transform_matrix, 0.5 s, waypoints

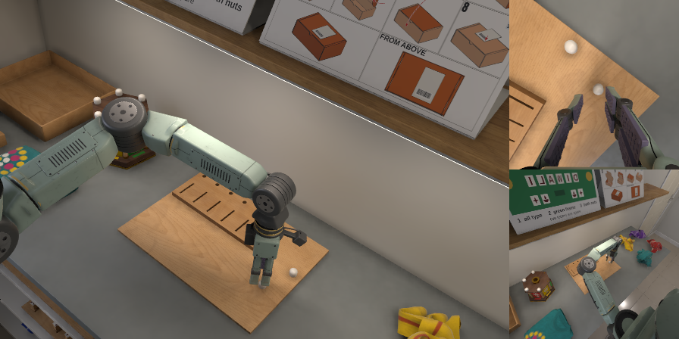R 634 -396 58, -1 1 -100, -83 -55 0, 36. Base. Camera -28 -775 1025, 63 41 -66, 61 -79 9
matrix: 0.551 -0.835 -0.009 0.634 -0.835 -0.551 0.007 -0.396 -0.011 0.004 -1.000 0.058; gripper: 0.036
base: 0.000 0.000 0.000

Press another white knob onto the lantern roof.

matrix: 0.553 -0.833 -0.001 0.634 -0.833 -0.553 -0.001 -0.408 0.000 0.002 -1.000 0.055
